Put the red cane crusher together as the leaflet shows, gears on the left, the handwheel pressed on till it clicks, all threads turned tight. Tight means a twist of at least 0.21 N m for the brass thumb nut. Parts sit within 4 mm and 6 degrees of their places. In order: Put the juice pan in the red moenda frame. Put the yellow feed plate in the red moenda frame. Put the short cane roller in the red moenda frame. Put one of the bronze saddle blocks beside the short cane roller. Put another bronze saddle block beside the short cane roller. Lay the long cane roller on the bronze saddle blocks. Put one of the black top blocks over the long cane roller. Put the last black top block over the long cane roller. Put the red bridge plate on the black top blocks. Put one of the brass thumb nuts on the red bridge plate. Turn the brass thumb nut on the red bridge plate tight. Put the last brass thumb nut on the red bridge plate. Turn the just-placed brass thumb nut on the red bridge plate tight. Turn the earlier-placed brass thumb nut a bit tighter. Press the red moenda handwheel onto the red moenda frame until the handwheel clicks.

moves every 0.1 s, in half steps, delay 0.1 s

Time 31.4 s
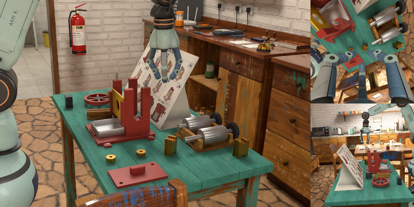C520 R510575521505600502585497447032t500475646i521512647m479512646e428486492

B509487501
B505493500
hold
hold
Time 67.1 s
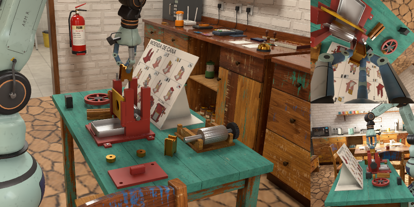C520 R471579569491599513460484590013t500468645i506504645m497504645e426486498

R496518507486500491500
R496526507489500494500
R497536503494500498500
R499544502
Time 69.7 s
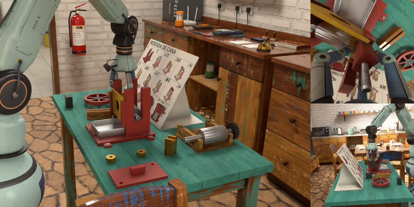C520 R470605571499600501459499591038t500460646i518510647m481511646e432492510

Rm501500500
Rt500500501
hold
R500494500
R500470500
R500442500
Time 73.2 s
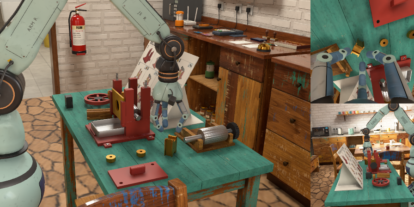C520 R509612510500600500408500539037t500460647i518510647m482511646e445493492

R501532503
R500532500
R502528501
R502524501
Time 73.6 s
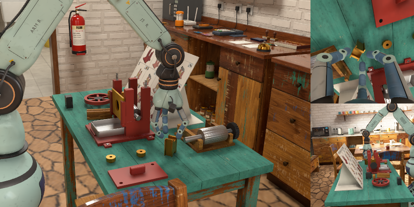C520 R510619510499600500408500539037t500460647i518510647m482511646e450497494

R501520503
R499516502
hold
R500502500
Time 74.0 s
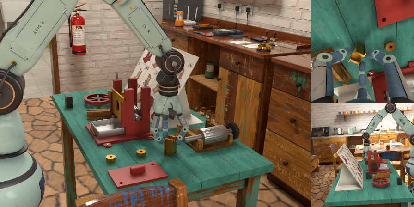C520 R510623511499600500408500539037t500460647i518510647m482511646e452498494

hold
hold
Rt500505500i495497500m504497500
hold
Rt500506500i495497500m504497500
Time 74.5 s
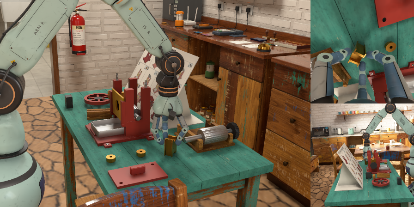C520 R510623511500600500408500539031t500464647i515508647m485509647e452498494

Rt500506500i495497500m504498500
Rt500500499i495497500m504498500
Ri499500499m504498500
Rm504497500
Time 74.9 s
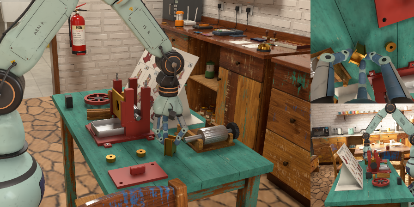C520 R510623511500600500408500539024t500465646i510506647m489507647e452498494

Rm504497500
Rt500499500i501500500m505497499
Rm505497499
Rt500506499i493495496m509494495
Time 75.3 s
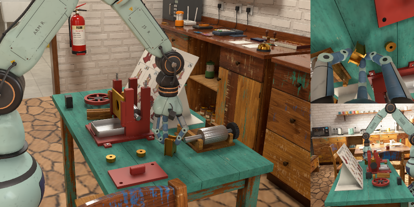C520 R510623511500600500408500539022t500464646i511507646m493505647e452498494

Rt500523492i475486482m525485479
Rt500536483i464479464m535478460
Rt500539479i463479459m537477454
R500494500m537477454
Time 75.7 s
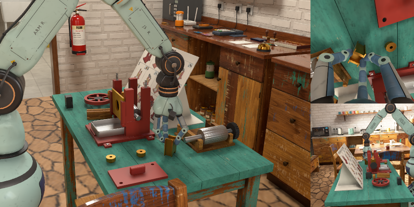C520 R510623511500600500408500539014t500467645i506504643m497504645e452498494

R500472500500502500500t500538479
R500450500501510498500
R497446501499532497500t500537480
R494454504499554497500
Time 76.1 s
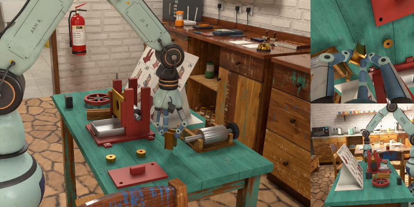C520 R510615511501600500413501549013t500468645i506504643m497504645e447494493

R494460506499564496500
R491460508497566495500
R490460509499568496500
R490462511500568494500
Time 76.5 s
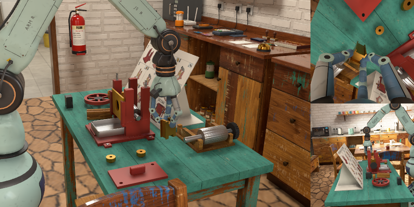C520 R508606513504600498448504585013t500468645i506504643m497504645e440491492

R490462511500566494500
R490462511500566494500
R489460513503568492500
R487462513503568492500
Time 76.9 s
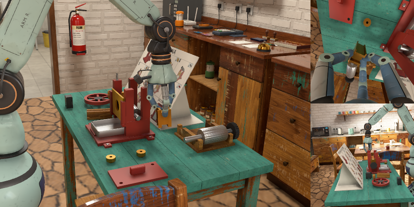C520 R506599515507600495490505599013t500468645i506504643m497504645e435488491

R487462513503568492500
R487462513504566493500
R487462513505566491500
R485462514505568491500
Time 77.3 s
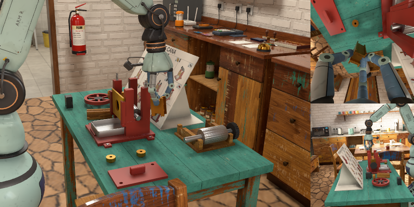C520 R503590518511599494546501589013t500468645i506504643m497504645e427485490

R484466516505568491500
R483466518505566491500
R482466517505566491500
R481466519508568490500
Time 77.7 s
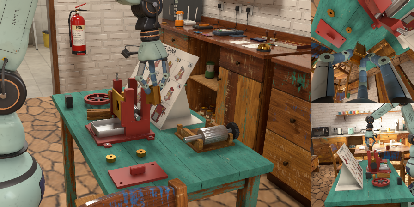C520 R499582521514599491583493555013t500468645i506504643m497504645e422483488

R480470521508566488500
R478472522508566488500
R477476524508566490500
R477476526510568489500
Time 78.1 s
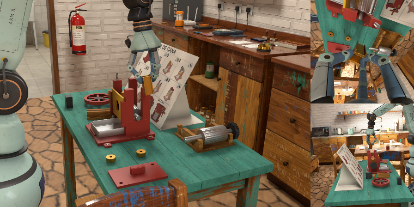C520 R495576526518598489598483508013t500468645i506504643m497504645e418482487

R475478525510568489500
R472484526510564489500
R472486526511564487500
R474488527511564487500
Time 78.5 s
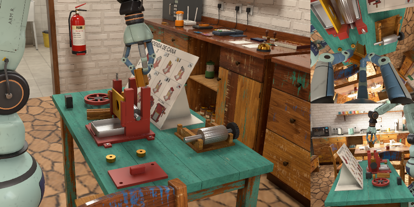C520 R489572532521597486587475458013t500468645i506504643m497504645e416481485

R475492525512560489500
R477498524512554489500
R480504521510548491500
R483506518507540492500
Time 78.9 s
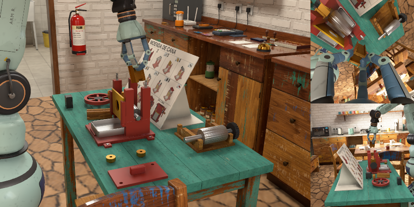C520 R484572537523596485560473425013t500468645i506504643m497504645e416481486

R488510511507534492500
R494512506506528494500
R497512503506522496500
R497508503506516496500
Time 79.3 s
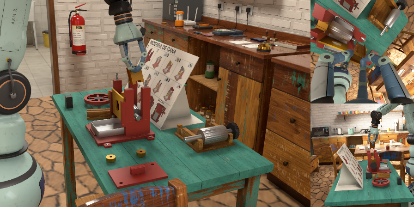C520 R483574539525595483541474412013t500468645i506504643m497504645e416481487

hold
R498500499500502500500
R500500500
hold
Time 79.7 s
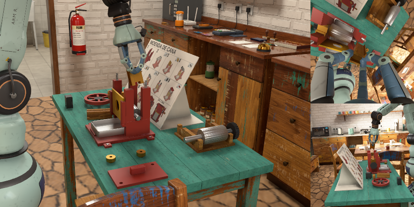C520 R482575539525595483537475411013t500468645i506504643m497504645e416481487

hold
hold
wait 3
R502506501501502498500
R501514503499504497500
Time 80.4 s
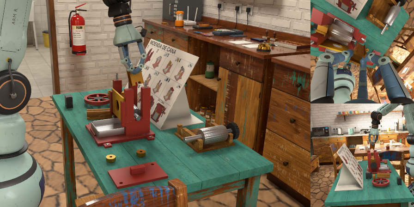C520 R482575539525595484537475411013t500468645i506504643m497504645e416481487

R501512503
R502506501
R497502497
R494500498499500502500
